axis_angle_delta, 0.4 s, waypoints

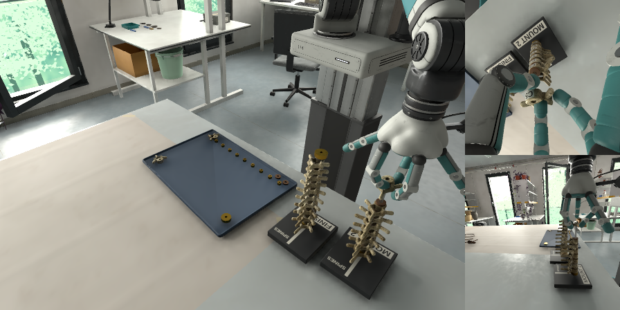R 493 537 246, 3 1 -100, 98 21 3, 23, tips 0 -19 144, 113 -37 129, 13 19 146, -11 11 141, -113 -37 129. Base. Camera 974 721 626, -45 -68 -59, -83 56 -2

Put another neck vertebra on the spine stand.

position: -0.3 -0.3 -0.7; rotation: -0.31 0.62 0.72 0.5; gripper: 7.1; thumb: 0.0 -0.9 0.2; index: -0.2 0.0 0.1; middle: 0.4 0.4 0.0; ring: -3.2 4.8 0.9; little: 0.0 0.0 0.0
base: 0.0 0.0 0.0
